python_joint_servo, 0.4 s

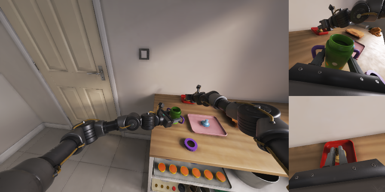R joints 86 20 -112 42 -16 -10 -67, 896 -289 45, 86 6 -50, 7 -100 0, 12. L joints 60 16 -75 98 -12 -30 -114, 603 -127 78, 56 -79 -26, -82 -57 0, 64. Torso joints 628. Base. Camera 139 11 524, 83 11 -55, 13 -99 0
right.servo_j([1.502, 0.352, -1.952, 0.726, -0.285, -0.171, -1.167])
right.gripper.move(0.012)
left.servo_j([1.044, 0.273, -1.315, 1.713, -0.208, -0.522, -1.988])
left.gripper.move(0.064)
torso.move(0.628)
base.move(0.000, 0.000, 0.000)

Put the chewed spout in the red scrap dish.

right.servo_j([1.499, 0.351, -1.952, 0.722, -0.283, -0.168, -1.167])
right.gripper.move(0.030)
left.gripper.move(0.050)
